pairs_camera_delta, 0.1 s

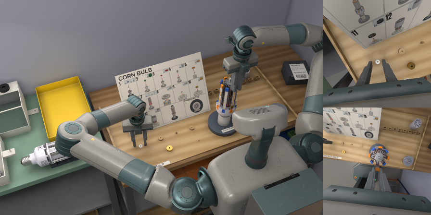R 309 -83 1588, 3 66 75, 93 -30 22, 13. L -100 163 1756, 3 66 75, 99 -10 5, 37. Base. Camera 1468, -2 -65 -76

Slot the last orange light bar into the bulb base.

R: position x=-2 y=+1 z=+7 rotation rx=+0.3 ry=-0.2 rz=+0.1 grip=-5 | L: position x=+0 y=+0 z=-1 rotation rx=+0.0 ry=-0.1 rz=+0.0 | base forward=+0 left=+0 turn_left=+0.0
